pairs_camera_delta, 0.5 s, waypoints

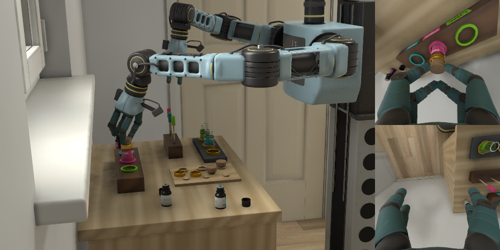R -49 -168 1838, -14 96 25, 7 26 -96, 112, tips 19 -66 131, 19 66 131, -19 66 131, -19 -66 131. L -183 29 1455, -31 86 39, -37 27 -89, 22, tips 18 19 130, 19 -19 130, -19 -5 126, -19 5 126. Base. Camera 522, -3 -96 -26

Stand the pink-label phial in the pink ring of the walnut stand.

R: position x=-1 y=+0 z=+0 | L: position x=-1 y=+1 z=+1 rotation rx=+0.0 ry=+0.0 rz=+0.2 grip=+10 thumb thumb_x=+0 thumb_y=+6 thumb_z=+1 index index_x=+0 index_y=-6 index_z=+0 middle middle_x=+0 middle_y=-6 middle_z=+1 ring ring_x=+0 ring_y=+6 ring_z=+1 | base forward=+0 left=+0 turn_left=+0.0
